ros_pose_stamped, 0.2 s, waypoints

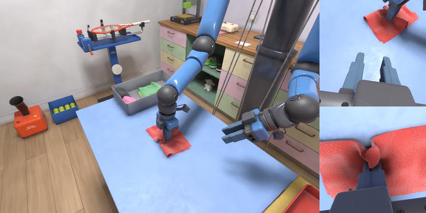R 538 -35 16, 1 0 -100, 0 -100 0, 4. L 435 178 148, 48 -57 -67, -77 -64 0, 30. Base. Camera 850 402 607, -42 -66 -62, -83 56 -3
right_pose: {position: {x: 0.5378, y: -0.0350, z: 0.0160}, orientation: {x: 1.000, y: 0.002, z: 0.003, w: 0.000}}
right_gripper: {position: 0.0037}
left_pose: {position: {x: 0.4352, y: 0.1783, z: 0.1482}, orientation: {x: 0.828, y: -0.387, z: 0.368, w: 0.173}}
left_gripper: {position: 0.0299}
base: {forward: 0.0000, left: 0.0000, turn_left: 0.000}

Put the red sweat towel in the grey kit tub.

right_pose: {position: {x: 0.5362, y: -0.0353, z: 0.0242}, orientation: {x: 1.000, y: 0.002, z: 0.002, w: 0.000}}
right_gripper: {position: 0.0000}
left_pose: {position: {x: 0.4353, y: 0.1784, z: 0.1482}, orientation: {x: 0.828, y: -0.386, z: 0.368, w: 0.174}}
